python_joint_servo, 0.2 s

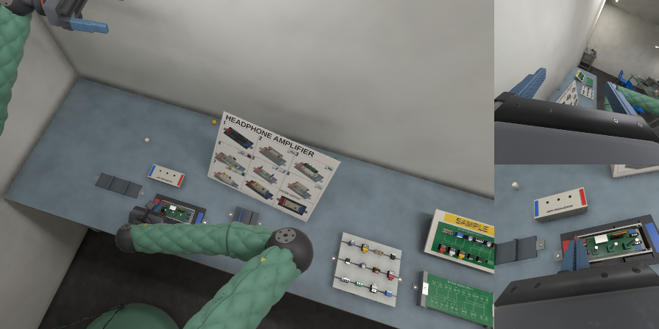R joints 75 34 -119 123 11 -83 -66, 630 -68 45, 72 -3 -70, -4 -100 0, 2. L joints 62 20 -24 90 -79 65 -25, 894 24 660, 15 -99 -7, -98 -16 14, 110. Torso joints 795. Camera 374 -404 1230, 39 5 -92, 26 -96 5
right.servo_j([1.306, 0.585, -2.082, 2.150, 0.192, -1.448, -1.147])
right.gripper.move(0.002)
left.servo_j([1.081, 0.344, -0.425, 1.568, -1.378, 1.143, -0.433])
left.gripper.move(0.110)
torso.move(0.795)

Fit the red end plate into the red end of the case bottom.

right.servo_j([1.307, 0.586, -2.082, 2.152, 0.193, -1.447, -1.147])
right.gripper.move(0.000)
